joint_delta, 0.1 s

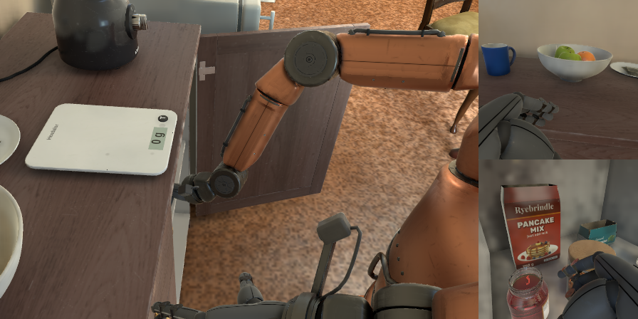R joints 31 83 4 73 -9 -39 39, 633 -302 121, 61 42 -67, 56 -83 0, 49, tips 13 -2 105, 13 83 105, 5 36 63, -8 33 56. L joints 7 31 4 127 -23 -33 50, 526 81 439, 28 -74 -62, -94 -34 -2, 81, tips 13 10 103, 18 -89 104, 3 -89 105, -11 -90 102. Torso joints 10. Camera 545 310 845, -13 -73 -67, -99 11 7

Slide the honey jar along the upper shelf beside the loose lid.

R460523478405554592463499t500500500i500499500m500500500r500500500
